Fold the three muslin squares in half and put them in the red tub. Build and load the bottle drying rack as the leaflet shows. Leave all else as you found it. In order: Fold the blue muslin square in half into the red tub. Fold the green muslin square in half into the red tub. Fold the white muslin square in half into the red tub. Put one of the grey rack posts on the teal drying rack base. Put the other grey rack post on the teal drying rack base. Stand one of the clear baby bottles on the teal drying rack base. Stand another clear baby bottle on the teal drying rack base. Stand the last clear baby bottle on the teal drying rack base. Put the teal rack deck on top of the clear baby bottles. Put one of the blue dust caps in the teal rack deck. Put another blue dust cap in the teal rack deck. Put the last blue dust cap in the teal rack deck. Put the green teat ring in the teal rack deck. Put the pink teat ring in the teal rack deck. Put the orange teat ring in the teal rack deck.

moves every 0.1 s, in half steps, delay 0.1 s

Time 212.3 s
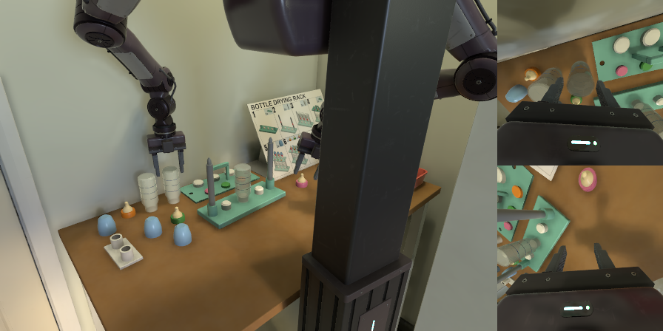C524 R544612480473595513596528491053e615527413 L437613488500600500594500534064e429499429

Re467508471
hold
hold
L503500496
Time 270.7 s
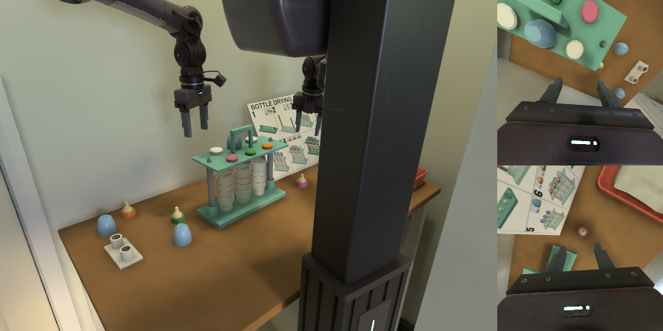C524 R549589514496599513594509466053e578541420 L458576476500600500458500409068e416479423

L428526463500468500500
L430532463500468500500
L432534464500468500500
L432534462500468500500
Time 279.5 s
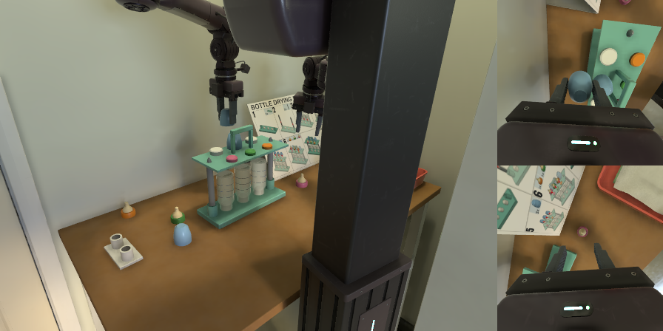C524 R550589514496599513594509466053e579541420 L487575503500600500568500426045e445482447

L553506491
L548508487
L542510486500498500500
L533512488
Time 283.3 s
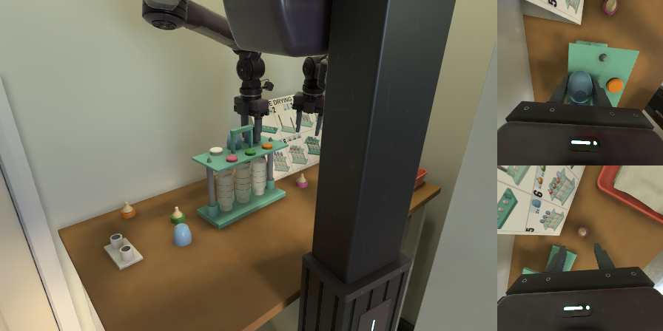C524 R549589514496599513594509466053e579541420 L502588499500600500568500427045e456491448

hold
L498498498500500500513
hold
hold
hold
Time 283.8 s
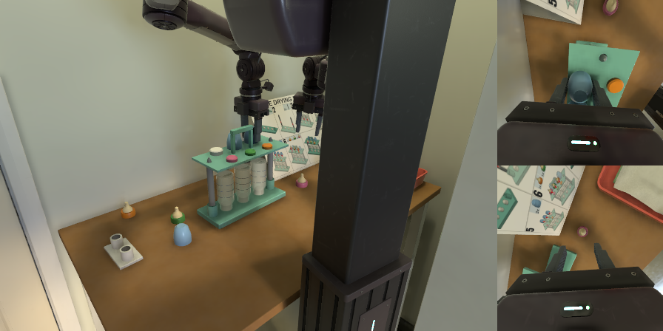C524 R549589514496599513594509466053e579541420 L502588499500600500568500427045e456491448

hold
hold
hold
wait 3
L499492496
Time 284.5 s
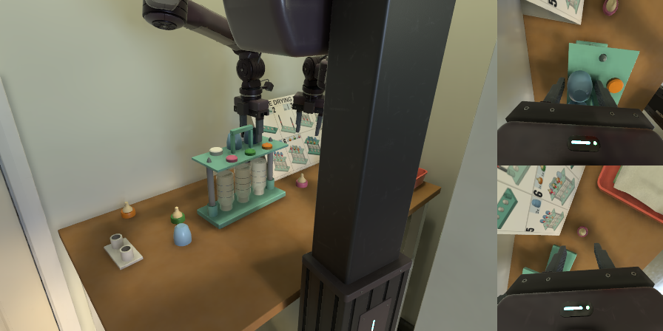C524 R549589514496599513594509466053e579541420 L502588499500600500568500427058e456491448

L499484496e497486504
L498470498
L498460498500500500503
L501452496
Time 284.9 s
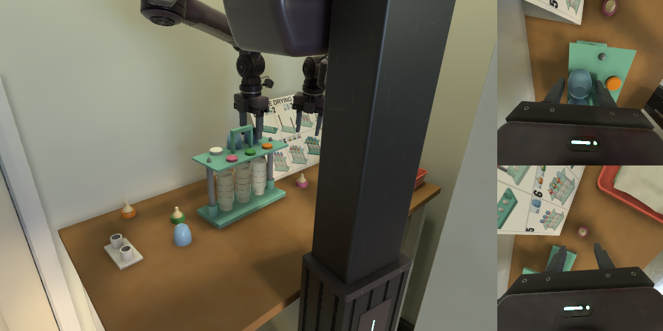C524 R549589514496599513594509466053e579541420 L502583499500600500568500427058e454487449

L499446496500500500505e491464506
L497444493e490450508
L494448489500500500504e487450505
L483460474e472454496
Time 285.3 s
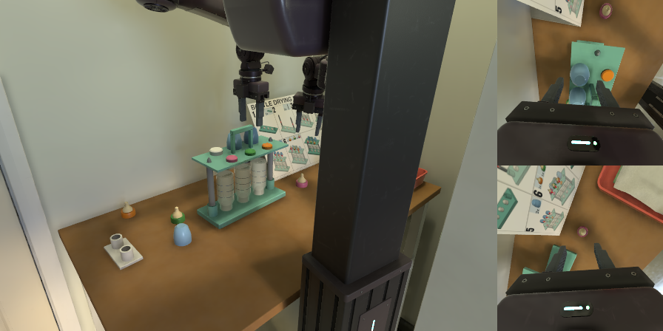C524 R549589514496599513594509466053e579541420 L502572498500600500568500427064e451478450

L470474457e458454487
L457488440e449452481
L448496426500502500503e437466469
L445500419e431486459
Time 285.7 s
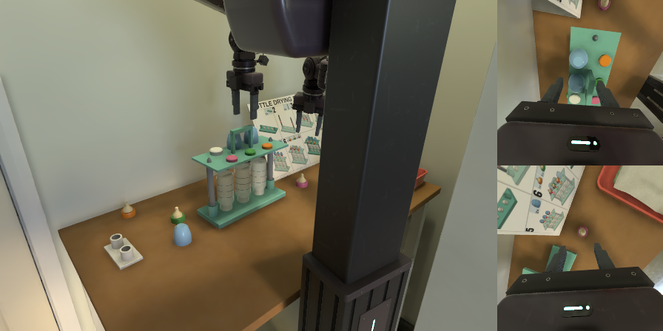C524 R549589514496599513594509466053e579541420 L494567488500600500568500427067e439468445

L445504419e432494453
L445506419e435496450
L445506421
L444512423
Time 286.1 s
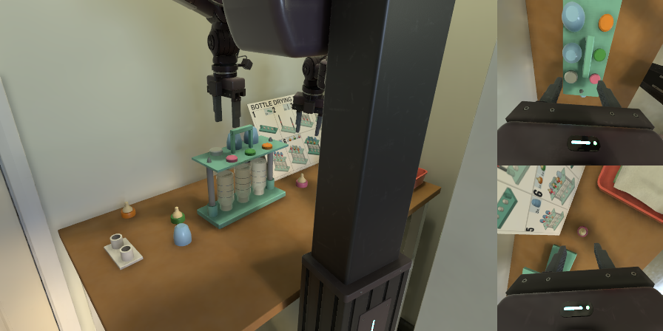C524 R549589514496599513594509466053e578541420 L482568471500600500568500426067e424467434

L444520423500500500503
L446530426
L447534428e460506439
L447536428
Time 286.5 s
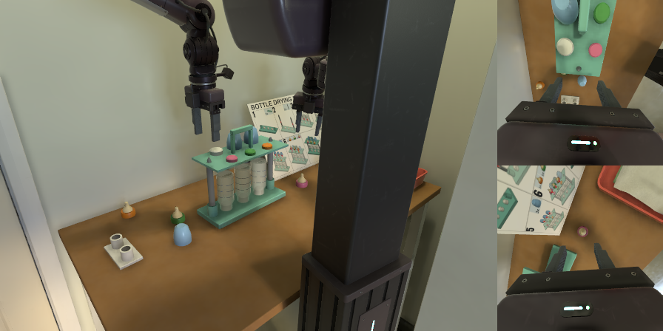C524 R549589514496599513594509466053e579540420 L469574454500600501568500426070e413469419

L449538432
L454544437
L462552447e478536436
L471566461e490552451
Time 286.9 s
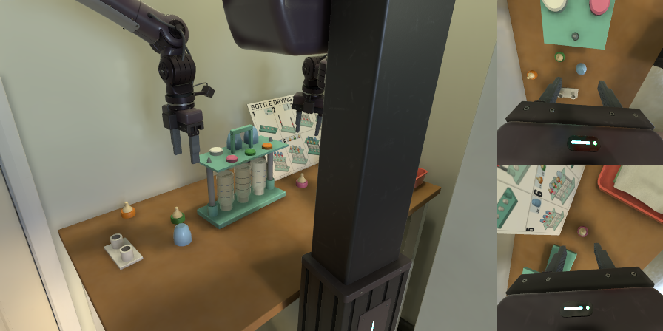C524 R549589514496599513594508466053e579540420 L458583440500600500568500426070e406474404

L481576476e499558467
L488580487e508554489
L495582493
L499576496
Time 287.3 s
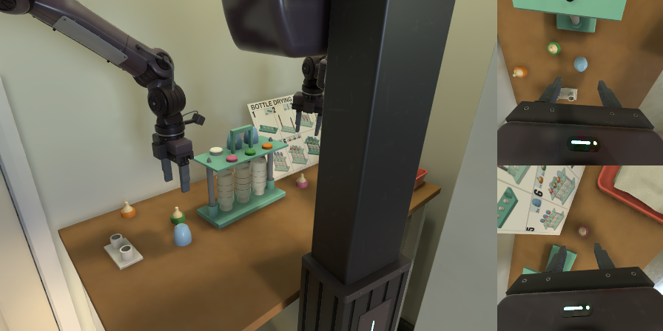C524 R549588514496599513594508466053e579541420 L454601435500600500568500426070e407486400

L501566496
L500554498e515542499
L500542498e513536497
L500528498
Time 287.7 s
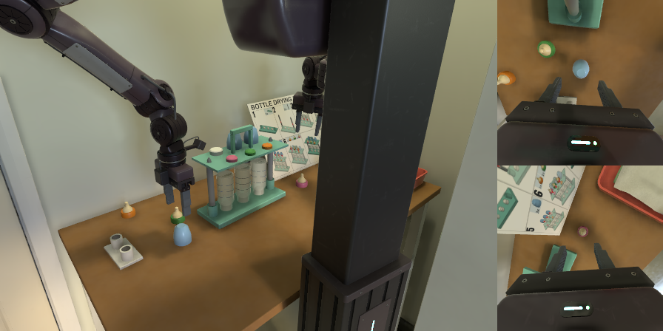C524 R549589514496599513594508466053e579541420 L454615435500600500568500426070e410495401

L502516498
L502508500
hold
L502498498
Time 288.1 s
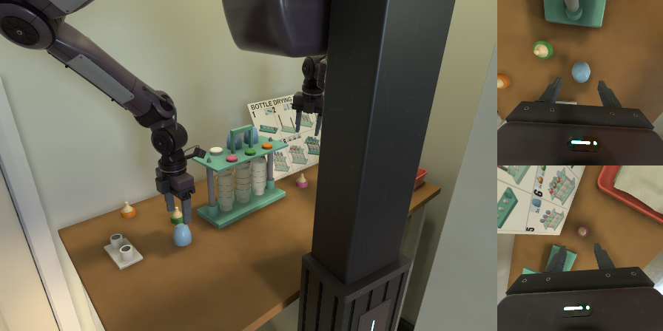C524 R549589514496599513594508466053e579541420 L454619435500600500568500426070e411496401

hold
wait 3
L502500500
hold
hold
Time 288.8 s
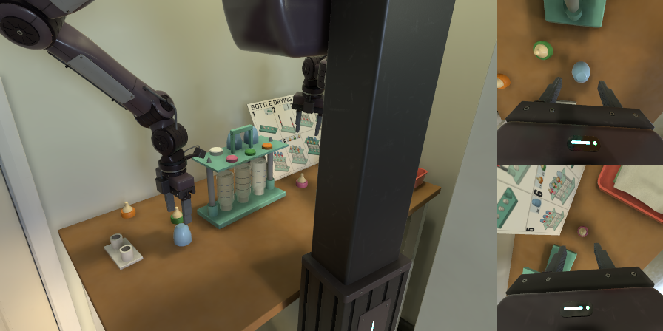C524 R549589514496599513594508466053e579541420 L454619435500600500568500426070e411496401

L502498498
hold
L502502498
L502508498
L502518498500500500497
L500528498
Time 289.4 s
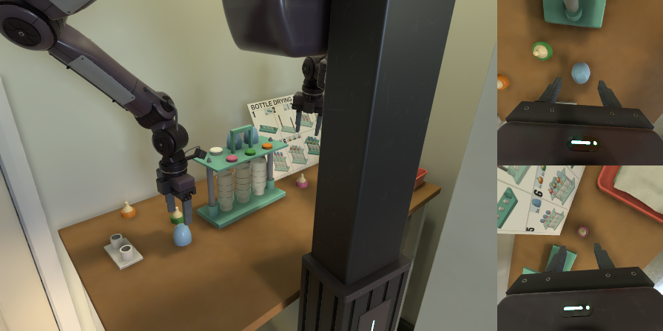C524 R549589514496599513594508466053e579541420 L454620435500600500568500426070e412498402

L501532496500500502500
L501534496
L500534498500500500500
L500532498500500500495
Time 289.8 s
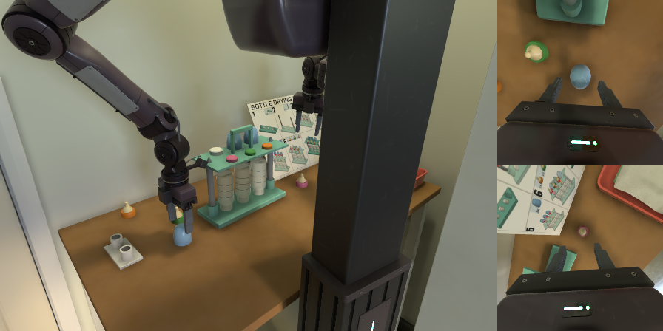C524 R549589514496599513594508466053e579541420 L454628435499600500568500427067e415502404

L502528498500500500493
L502526498
L500520500
L500514500
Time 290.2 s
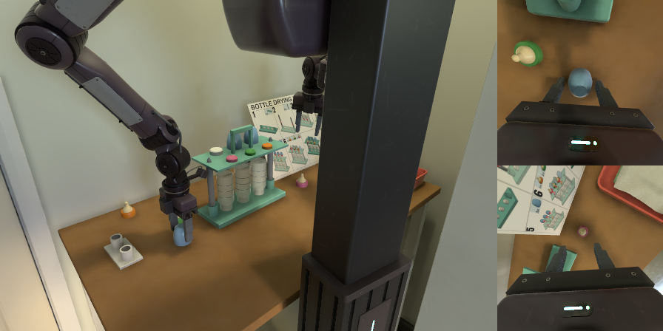C524 R549589514496599513594508466053e579541420 L454635434500600499568500426060e417506405

L502508498
L502502498
hold
hold
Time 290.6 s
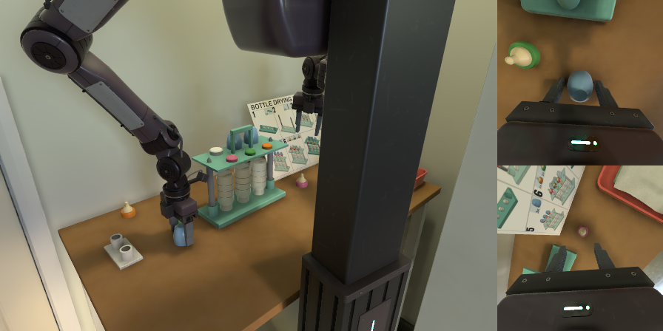C524 R549589514496599513594508466053e579541420 L454636435500600499568500426060e418507405

hold
L500498498500500500475
hold
hold
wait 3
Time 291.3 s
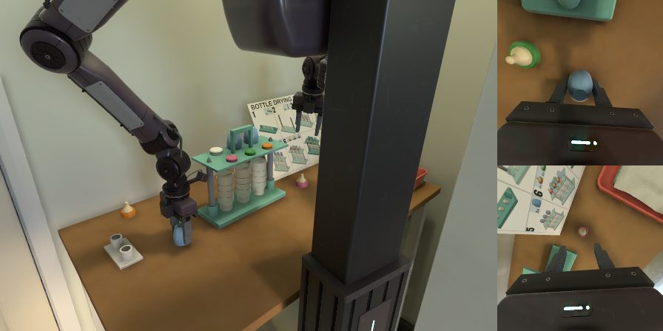C524 R549589514496599513594508466053e579541420 L454636435500600499568500426046e418507405

hold
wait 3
L502490498
L502480498e491486502
L500462500e486476499
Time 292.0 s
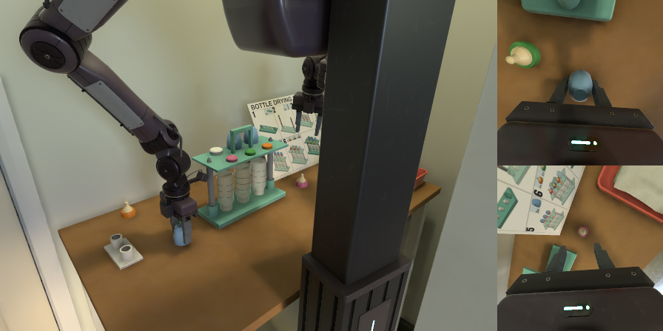C524 R549589514496599513594508466053e579541420 L454635434500600499568500426045e417505405

L500446500e478468489
L500430498e473460484
L502416498e471452484
L502408502e473450482
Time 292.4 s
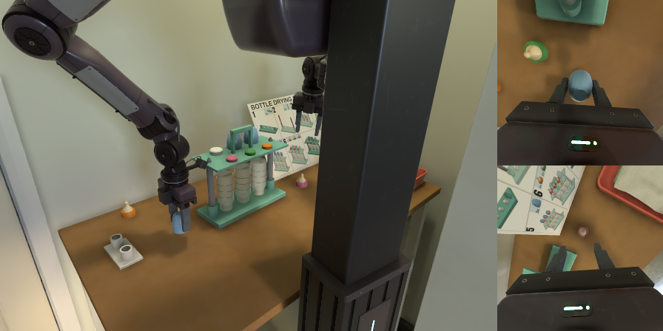C524 R549589514496599513594508466053e579541420 L454621434500600500568500426045e411496401

L499406504500500500500e475450483
L498406508e479452483
L500406510e482454486
L500406510e488456491
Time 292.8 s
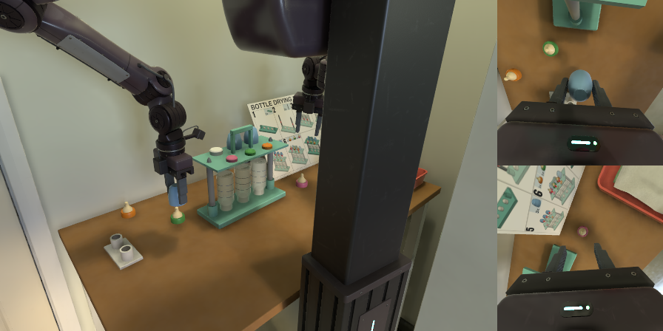C524 R549588514496599513594508466053e579541420 L454600436500600500568500426045e406485397

L500410512e489456496
L506420520
L514432531
L523450546
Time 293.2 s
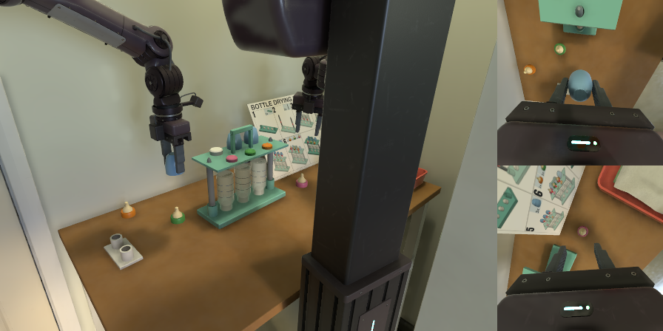C524 R549589514496599513594508466053e579541420 L454583439500600500568500426045e404479396

L533468556
L543484568
L549494578
L550500576e544506583
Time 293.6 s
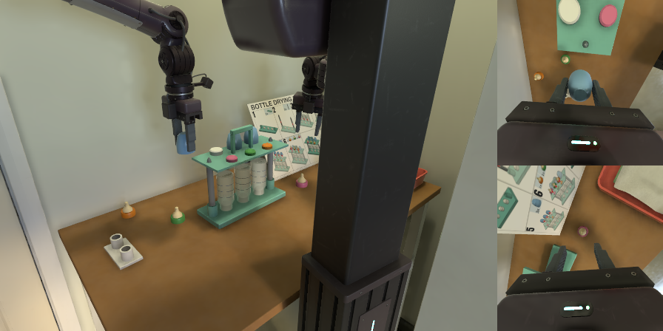C524 R549589514496599513594508466053e579541420 L462576454500600500568500426045e411478414

L547502571e544504572
L542504562e543508560
L539508551e539510549
L529512537
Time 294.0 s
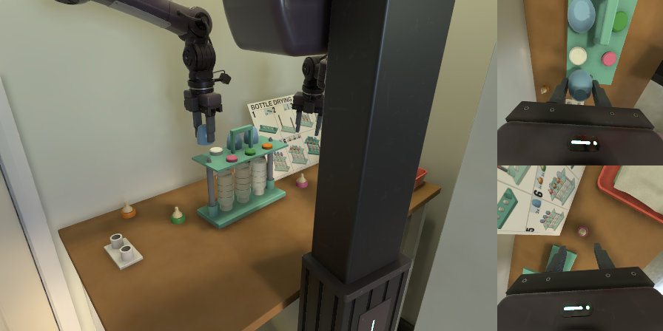C524 R549589514496599513594508466053e579541420 L472577469500600499568500426045e420479428

L519514524
L511516515
L507516506
L504514501
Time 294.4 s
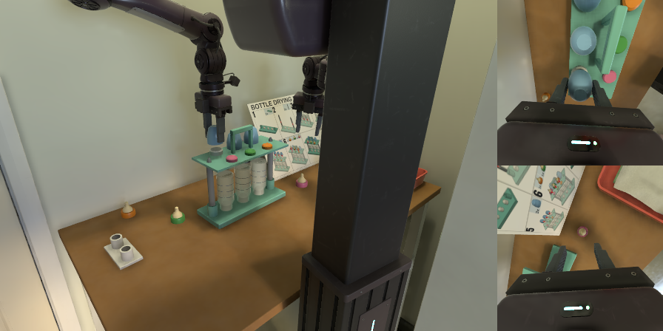C524 R549589514496599513594509466053e579541420 L476580475500600500568500426045e425482432

L502512498
L502508498
hold
L498500498
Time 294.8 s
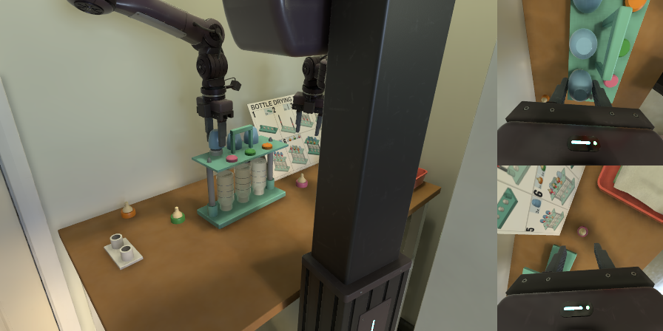C524 R549589514496599513594509466053e579541420 L477583475500600500568500426045e425483432

hold
hold
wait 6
L498500498
L498504498
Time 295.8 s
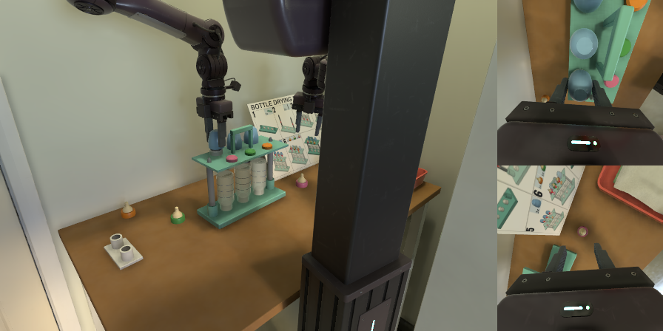C524 R549589514496599513594509466053e579541420 L476583475500600500568500426045e425483432

L498506498
L498508498
L500508498
L502508498
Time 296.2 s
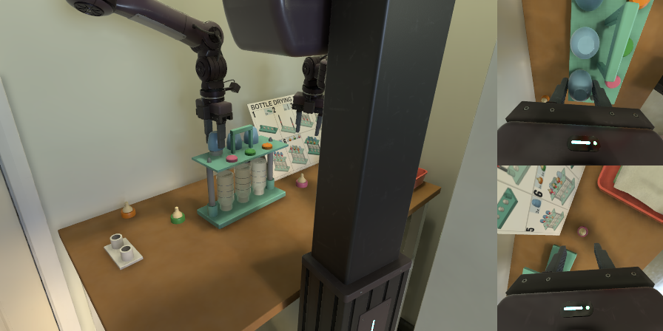C524 R549589514496599513594509466053e579541420 L476585475500600500568500427045e425484432

L500508498
L501508496
L501508496
L500506498
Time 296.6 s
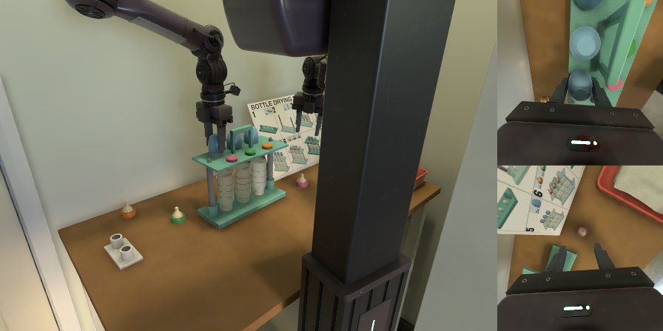C524 R549589514496599513594509466053e579541420 L476587475500600500568500426045e426485432

L498504498
L498502498
L500500498
hold
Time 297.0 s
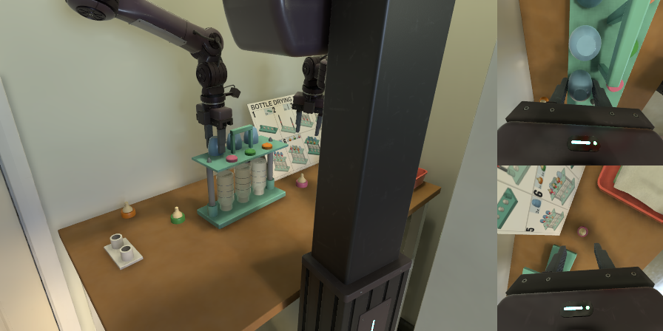C524 R549589514496599513594509466053e579541420 L476588475500600500568500426045e426486432

hold
hold
L500498498500500500513
hold
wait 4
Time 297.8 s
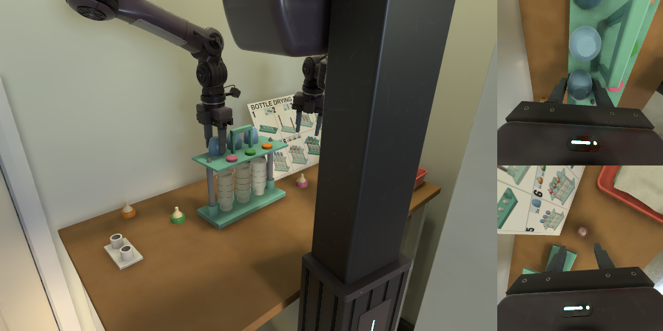C524 R549589514496599513594509466053e579541420 L476588475500600500568500426057e426486432

hold
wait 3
L500494498
L500486498
L498474498
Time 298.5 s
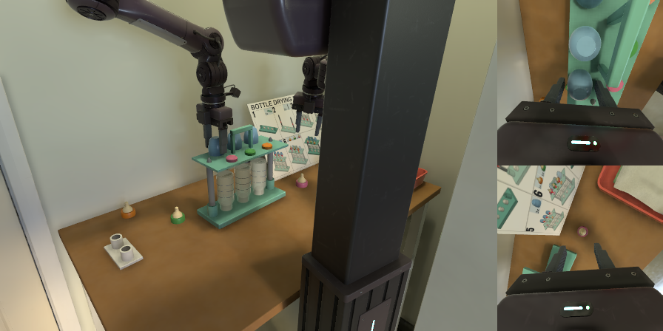C524 R549589514496599513594509466053e579541420 L476587475500600500568500426058e426485432

L499464496500500500503
L499456496
L495452493500500500504
L484460487502500498500e477470483
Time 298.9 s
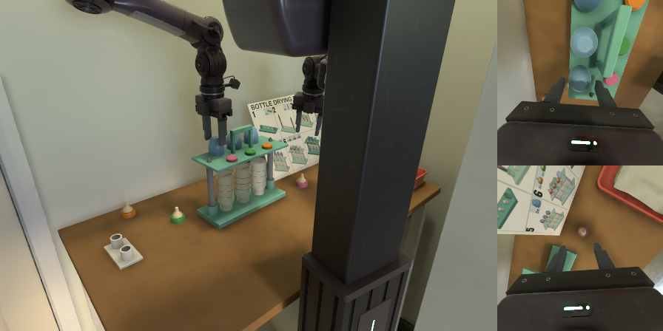C524 R549589514496599513594509466053e579541420 L476579475500600500568500426062e423481431

L468472479503500496500e466476466
L450486467505500495500
L437496458505500495500
L428504453506500493500
